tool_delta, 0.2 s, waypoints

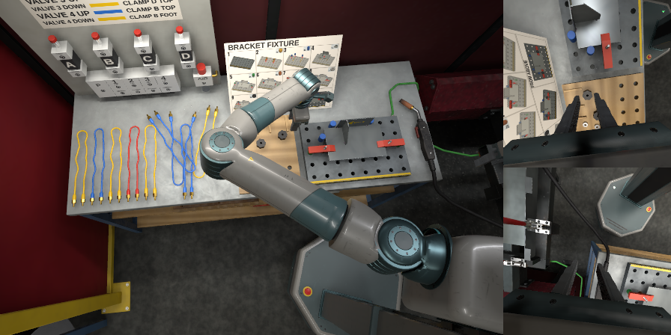R 818 1038 343, 0 100 0, -99 0 -11, 46. L 166 1068 499, 1 100 0, 10 0 -100, 35. Base. Camera 1199, 1 96 29, 100 -2 0

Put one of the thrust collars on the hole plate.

R500500500 L427485504500499500500 B500500500
